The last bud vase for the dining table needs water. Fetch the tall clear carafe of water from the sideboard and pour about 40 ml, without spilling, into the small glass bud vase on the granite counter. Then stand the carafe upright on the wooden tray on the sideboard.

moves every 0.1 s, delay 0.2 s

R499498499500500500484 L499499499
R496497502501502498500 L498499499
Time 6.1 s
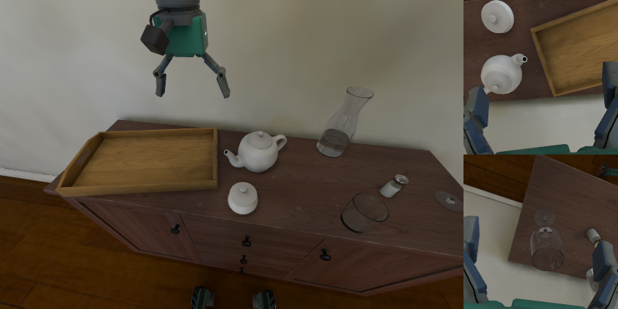C546 R679560296500600500400500505116e604471271 L480545336500600500400500505116e437459268 E503546

R490495506503504494500 L496499498501501500500
R485492510505507491500 L494499498502502499500
R482490512506508490500 L492499498502503499500
R477489517509510489500 L490499498503504498500
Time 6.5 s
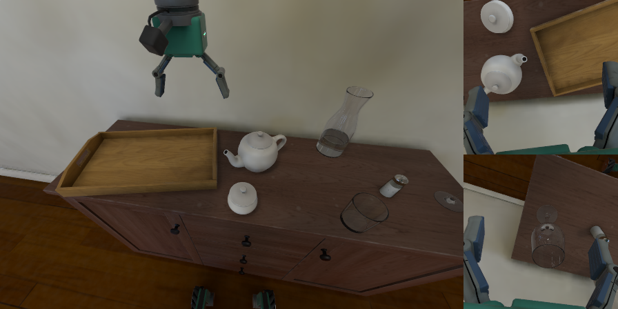C546 R676560298505600502400505509101e601470271 L479545336500600501400500506116e437459268 E503546

R471489524512514486500 L488500498504505498500
R465487529516516485500 L486500498505506498500
R461485532519517487500e446494500 L483500497506507497500
R460486533522516490500e453495495 L482500497507509497500
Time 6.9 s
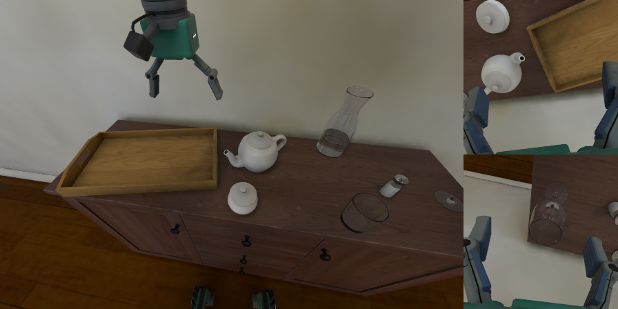C546 R667556307524596514406520527100e585465272 L475546335502600505401502512116e433457266 E503546

R459487533523515494500e463494489 L481500497507509497500
R459489533524514499500 L482501497507509497500
R460491534526512504500 L483500496508509497500
R461493533525511510500 L482500496508509497500
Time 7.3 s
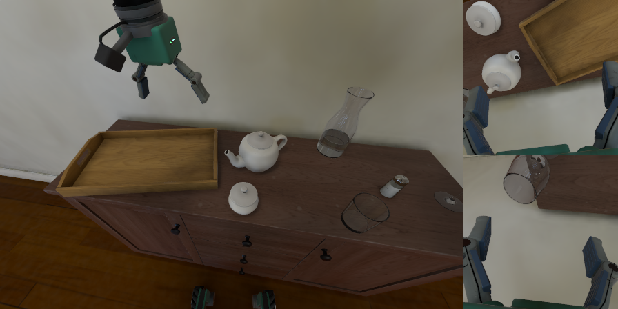C546 R651551321541584534418518554100e565462269 L469546335508599514403504524116e425455262 E503546

R464495530524509515500 L482500496507509498500
R466497528522507519500 L482501497507509498500
R469500525519506522500 L483501497507509497500
R473500523517505524500e593510465 L483500497507509497500
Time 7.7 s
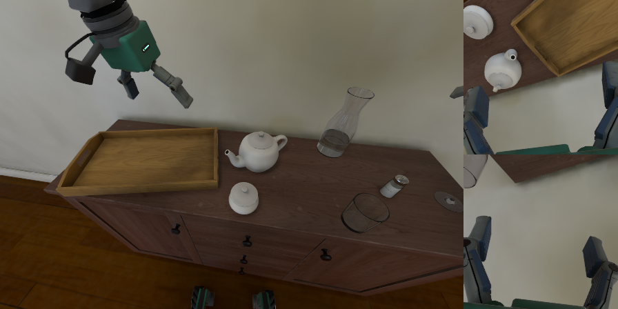C546 R636549335537574556428485568100e570455256 L462547334514596523407505537116e416454258 E503546

R476500521516505526500e572517481 L482500497507509497500
R478500519514505527500e554520491 L481500498507509497500
R479502517511505527500e551523495 L479500498507508497500
R481503514510506527500e553529495 L480501497507508497500
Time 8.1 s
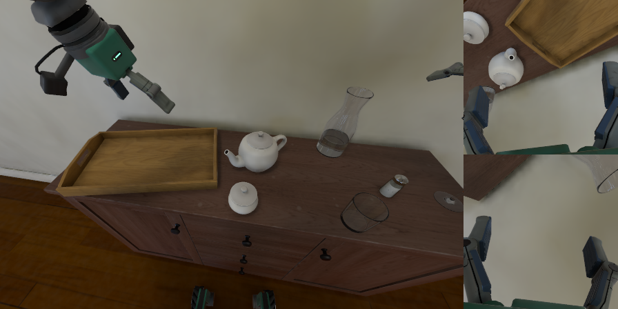C546 R624550344518569570446447566100e603457242 L454548333522593530413504550116e403456255 E503546

R484504512508506528500e555535494 L482501496507508497500e467512495
R485504510507507529500e554540495 L484501496506508498500e463517497
R487504510506507528500 L485500498505507498500e462521499
R488505509505508528500 L488500498504506498500e468520500
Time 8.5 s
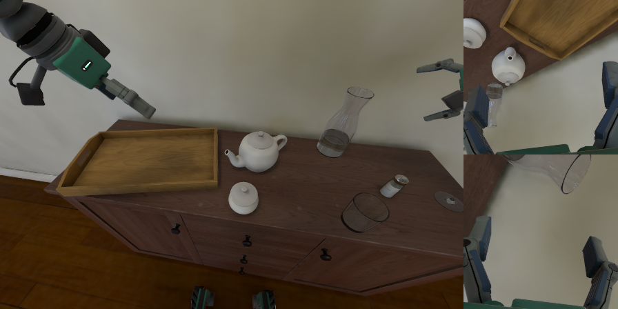C546 R617552351498563578478424561100e624468239 L447549332530588536420503560116e390460251 E503546

R489505508504508528500 L490500498504504499500e475516500
R490505507503508528500 L493499498503502500500e483512501
R490506506502508528500e535556499 L495499498502502500500
R491506506501509528500e530557500 L497499499
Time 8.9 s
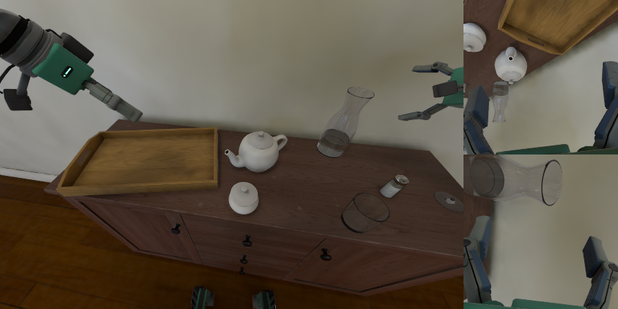C546 R612554355484554583518419556100e643486237 L442549332535585539425500566116e376467250 E503546

R492505506501510528500e523554501
R493505505500510528500e517548501
R493506504499510528500
R494505504498510527500
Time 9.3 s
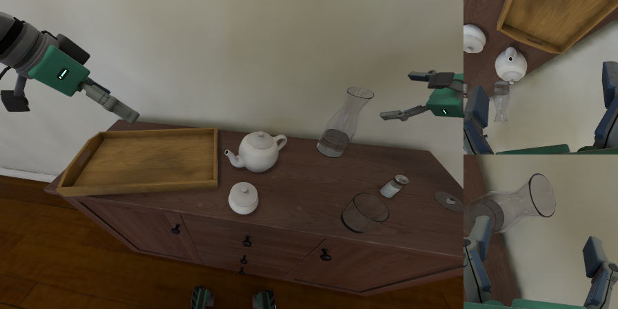C546 R609558358476545586556434550100e655508237 L441549332536585539426500567116e372470250 E503546

R494506503497510527500
R494505503496509525500
R495505502496508522500
R496503501497507518500
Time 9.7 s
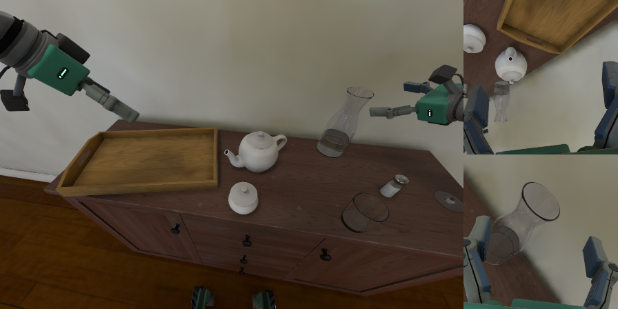C546 R607561360473538588583463541100e659523237 L441549332535585539426500567116e372470250 E503546

R497503500497506515500
R497502501497505514500
R497502501497505513500
R497501500498504510500
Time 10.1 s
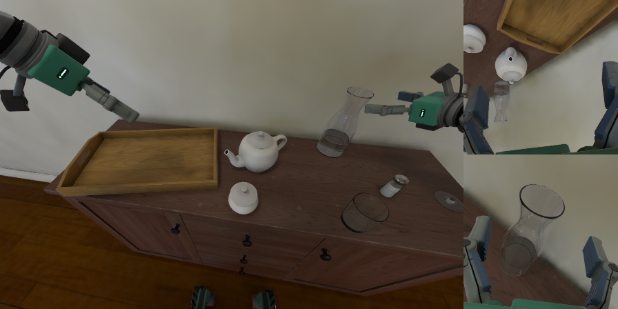C546 R606563361472535589593488534100e660528238 L441549332535585539426500567116e372470250 E503546

R498500499
hold
R499498499500500500500
hold
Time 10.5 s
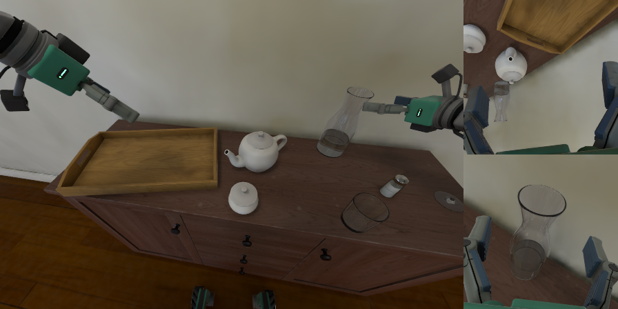C546 R605564361472534590595500530100e660530239 L441549332535585539426500567116e372470250 E503546

hold
R499497499
R498496498 L498498498e495505502
R498496498 Le494505502
L498498498
hold
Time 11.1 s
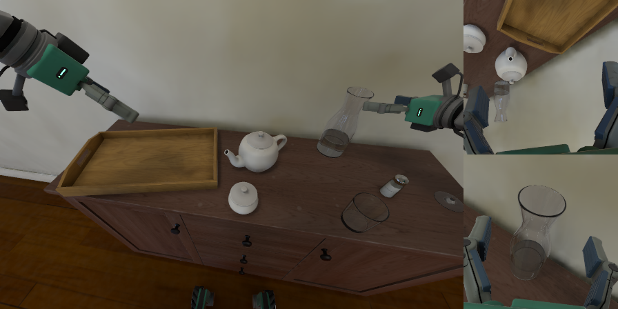C546 R605564361472534590595500530100e660530239 L441549332535585539426500567116e372470250 E503546

hold
R498500502
R497504506
R494510512
R492515518500500500484
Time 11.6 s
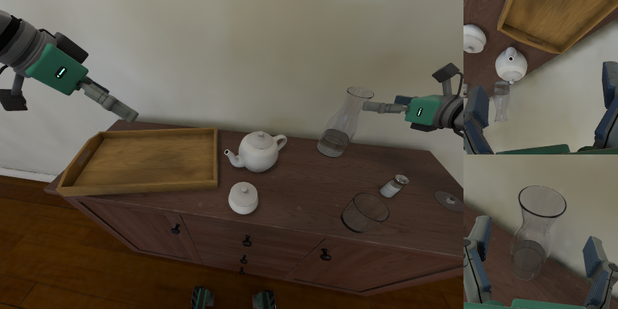C546 R605564361472534590595500530100e660530240 L441549331535585539426500567116e371471250 E503546

R491518522
R491519523
R492516520
R493511516
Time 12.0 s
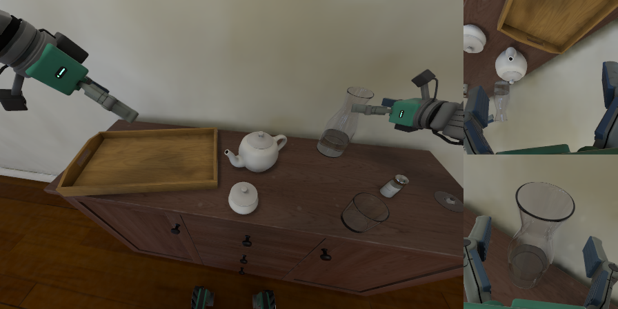C546 R602570369472534590595500530100e658530248 L441549332535585539426500567116e371471250 E503546

R494507513
R495505512
R495504510
R496502508
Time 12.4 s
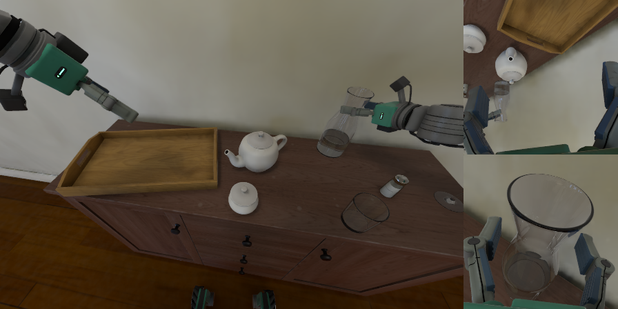C546 R600576376472534590595500530084e655533257 L441549331535585539426500567116e371471249 E503546

R497500504
hold
hold
hold
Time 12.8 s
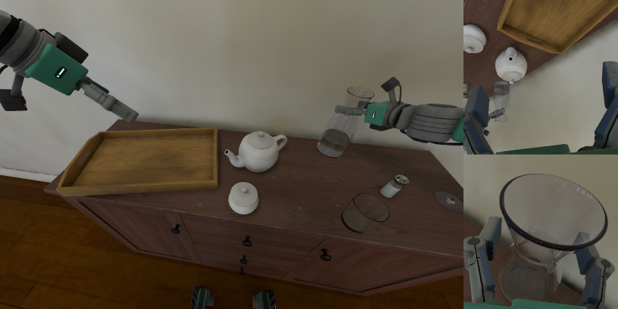C546 R599578380472534590595500530084e653534261 L441549331535585539426500567116e371471249 E503546

hold
R500498499500500500460
R500498499500500500460
R499498499500500500460
hold
R499498499500500500460
R499498499501500500460
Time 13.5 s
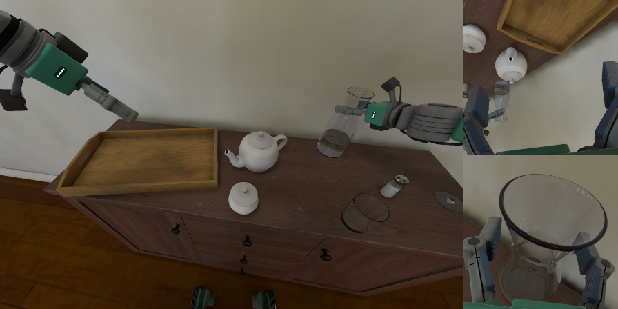C546 R599578380472534590595500530081e653534261 L441549331535585539426500567116e371471249 E503546

R499498499501500499490
R499498499500500499490
R499496499500500499490
R499492499
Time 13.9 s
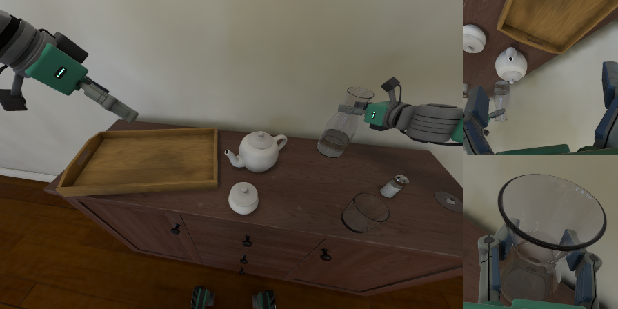C546 R599578380472534590595500530054e653535261 L441549331535585539426500567116e371471249 E503546

R500485499
R499474499
R498463498
R497454497
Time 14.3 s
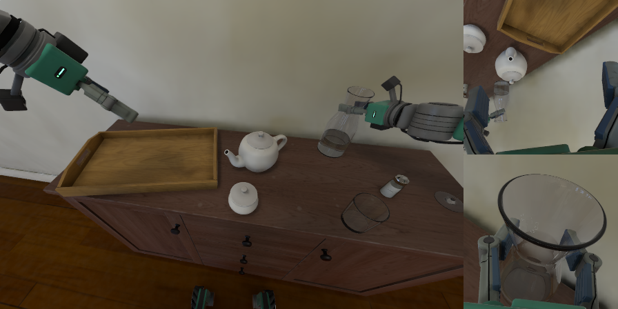C546 R599577380472535589596500530054e653533260 L441549331535585539426500567116e371471249 E503546

R495449497
R491448495
R485452492502499500500
R479455488502497500500 L498499498
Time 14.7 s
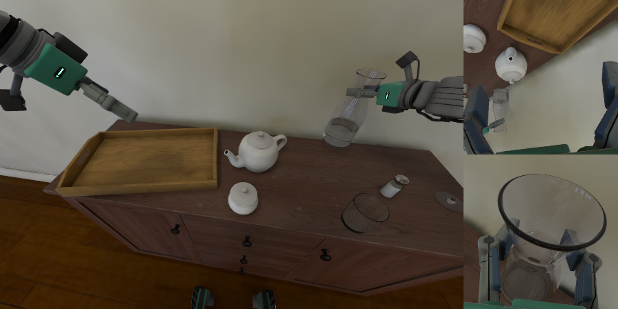C546 R598562380472535589595500530054e652521258 L441549331535585539426500567116e370471249 E503546

R473460484501496501500
R467465480501495500500
R464469478501494500500
R463473478501494500500
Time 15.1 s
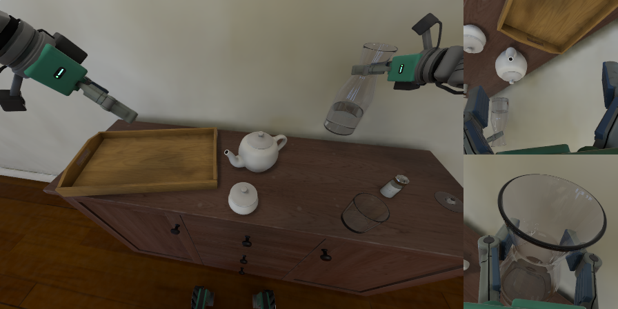C546 R591545375469535588594500533054e649508255 L441549331535585539426500567116e370471249 E503546

R463474478501494500500
R464475479501495500500
R468477481501496500500
R472481483501496500500
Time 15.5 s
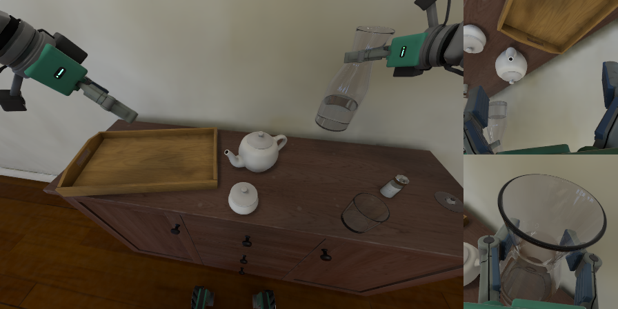C546 R576535367462535586591500540054e647501253 L441549331535585539426500567116e371471249 E503546

R479485487501497500500
R487489491500498500500
R493493494
hold
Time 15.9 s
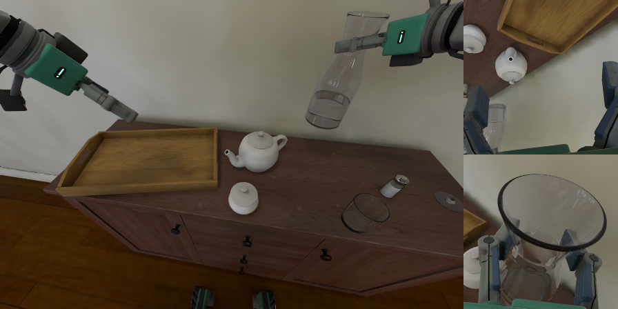C546 R565528361458534584589500545054e644496253 L441549331535585539426500567116e371471249 E503546

hold
hold
hold
E500498
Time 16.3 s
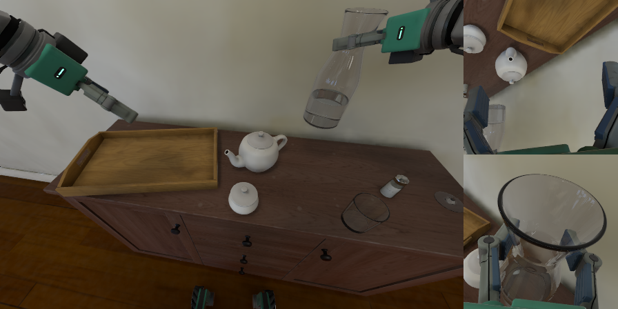C546 R564527360457535583589500546054e644495253 L441549331535585539426500567116e371471249 E503546

E497483
E493459
E490439
E490439
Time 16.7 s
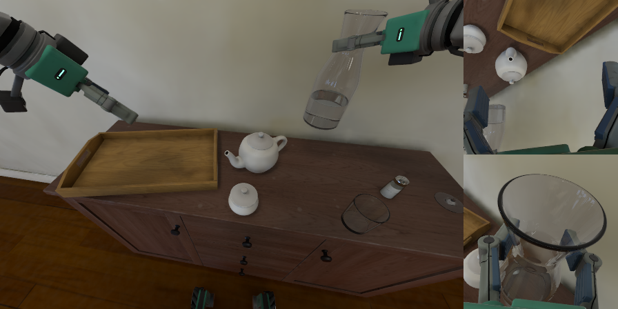C545 R563527360457535583589500546054e644495253 L441549331535585539426500567116e371471249 E503545

E493458
hold
hold
hold
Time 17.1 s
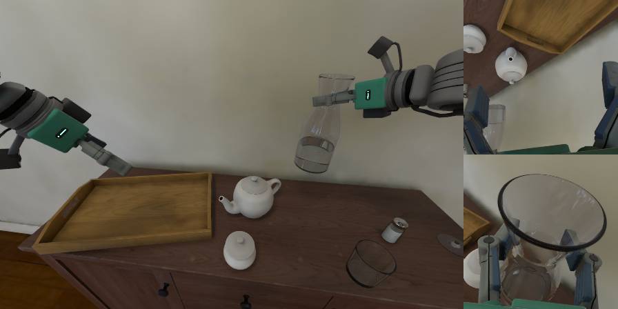C532 R559532360454534582587500549054e643500256 L437554327534585541424500565116e370476242 E500532

hold
hold
hold
B499500498
B495499491
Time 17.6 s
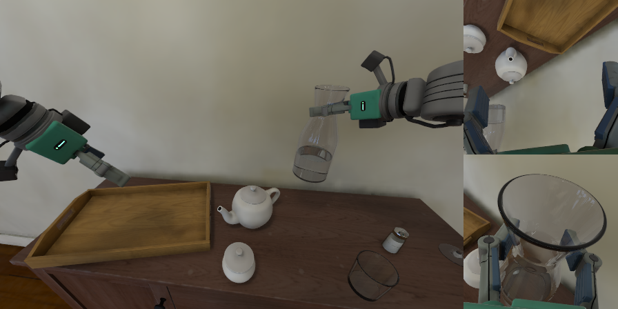C530 R558533360453534582587500550054e643500257 L437555326534585541423500564116e370477241 E500530

B489497479
B481494465
B474493452
B468491441
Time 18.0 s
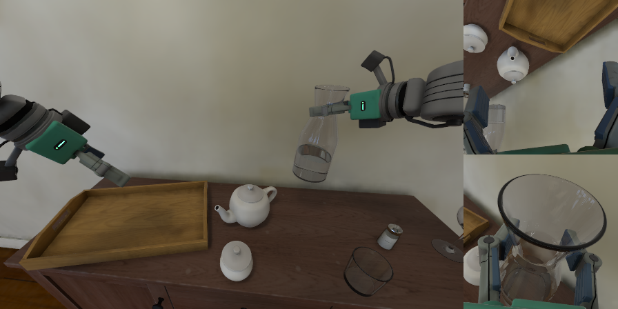C531 R558533360454535581587500550054e643501256 L437555326534585541423500564116e371477241 E500530

B464491432
B460490426
B458491422
B457491421
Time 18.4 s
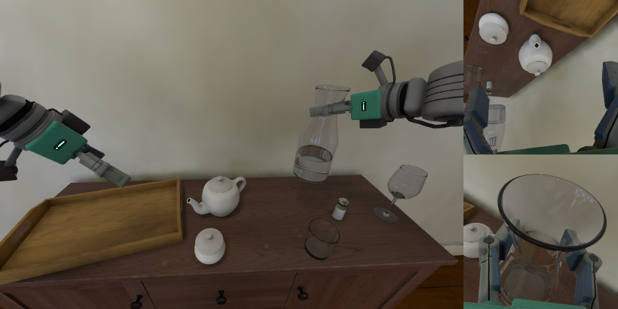C530 R558533360453535581587500550054e643501256 L437555326534585541423500564116e371477241 E500530

B459491423
B461491427
R496496499 B465492435
L499501498500500499500 B468492442
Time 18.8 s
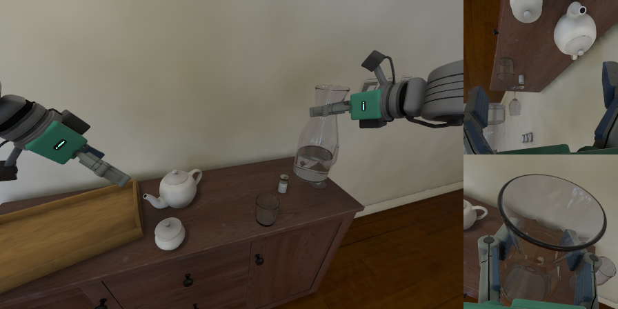C530 R558533360453534581587500550054e642500257 L437554326533585541423499564116e369477241 E500530

B475493454
L510495493 B483494467
B490496482
B498499493
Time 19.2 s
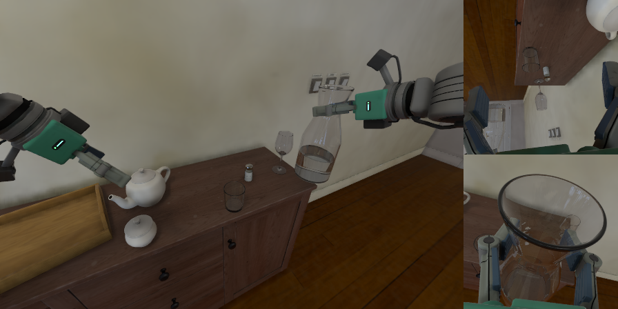C531 R560532358454535582587500550054e648502253 L439554325535584541423500564116e374476239 E500530

B501501495
B502500491
B502498484
B502496477
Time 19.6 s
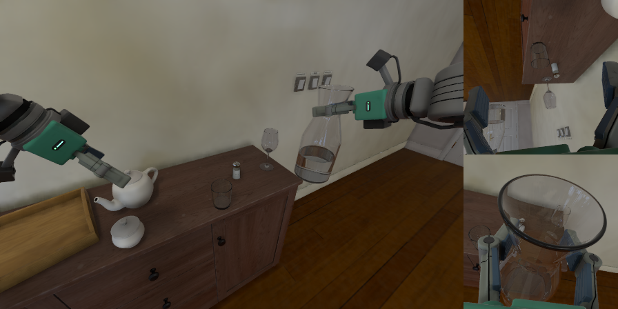C531 R559533359453534582587500550054e645501253 L438555325534585541423500564116e372476238 E500530

B502494471
B502492465
B502492460
B502492454
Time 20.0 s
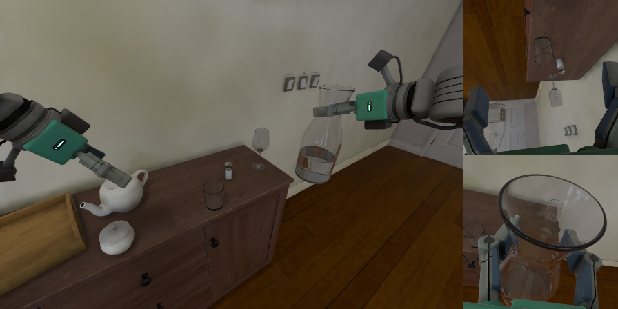C531 R560533358454535581587500550054e648502252 L439555324535585541423501564116e375476238 E500530

B502491449
B503490444
B503490439
B504489434
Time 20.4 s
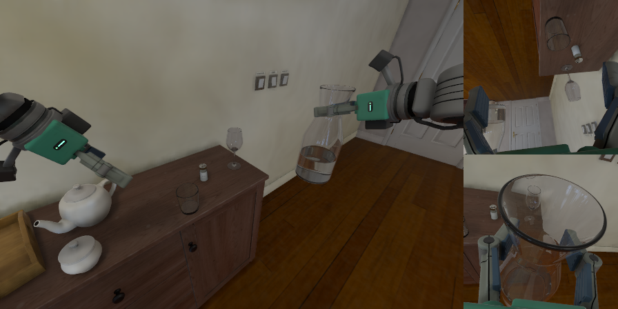C531 R560533358453535581587500550054e647502252 L439554324534585541423500564116e374475238 E500530

B504487430
B504486427
B503486423
B503486420
